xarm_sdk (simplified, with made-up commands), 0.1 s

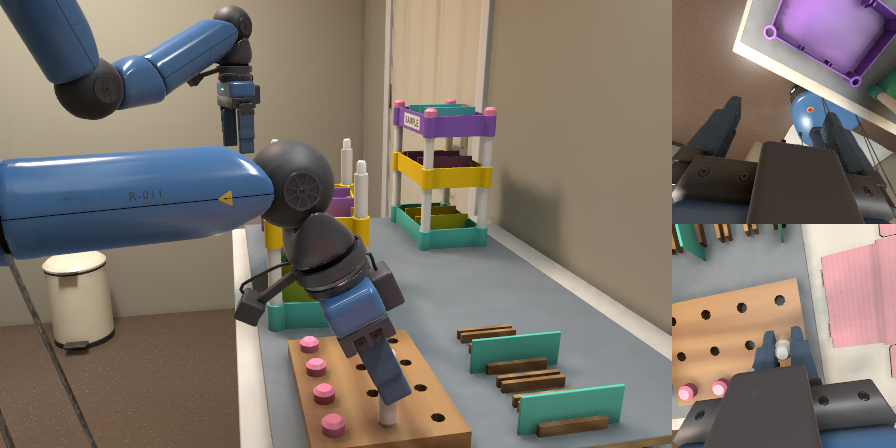R 411 -278 83, 40 -12 -91, -29 -96 0, 18. L 487 412 217, 0 0 -100, 0 -100 0, 94. Base. Camera 138 -688 394, 44 85 -29, 89 -46 0
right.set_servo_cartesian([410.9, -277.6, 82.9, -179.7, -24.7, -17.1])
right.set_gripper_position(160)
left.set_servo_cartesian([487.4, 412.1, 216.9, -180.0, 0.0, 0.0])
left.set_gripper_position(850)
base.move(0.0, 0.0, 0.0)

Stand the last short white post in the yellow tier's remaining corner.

right.set_servo_cartesian([410.2, -278.1, 101.6, -179.7, -24.7, -17.1])
right.set_gripper_position(0)
